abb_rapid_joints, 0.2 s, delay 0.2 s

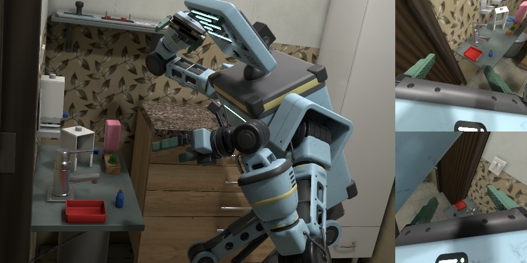R joints 124 53 -24 137 -85 81 22, 347 -144 1267, 64 69 -33, 76 -52 38, 110. L joints 49 45 17 139 -99 83 -25, 443 262 1047, 66 -61 -44, -75 -51 -42, 110. Torso joints 358. Base. Camera 781 1278 1441, -35 -89 -30, -94 32 14
T_ROB_R: MoveAbsJ [124.1,52.6,-24.3,137.5,-84.7,81.3,21.9], vmax, fine, tool0;
T_ROB_R: g_MoveTo 110.0;
T_ROB_L: MoveAbsJ [49.0,44.9,17.3,139.4,-99.3,83.0,-25.4], vmax, fine, tool0;
T_ROB_L: g_MoveTo 110.0;
Set_torso [358.1];
Set_base [0.0,0.0,0.0];

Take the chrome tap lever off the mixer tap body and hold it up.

T_ROB_R: MoveAbsJ [124.4,52.6,-24.2,137.7,-84.4,81.5,22.3], vmax, fine, tool0;
T_ROB_L: MoveAbsJ [48.8,44.9,17.8,139.8,-99.0,83.1,-25.3], vmax, fine, tool0;
Set_base [82.4,0.0,-0.1];
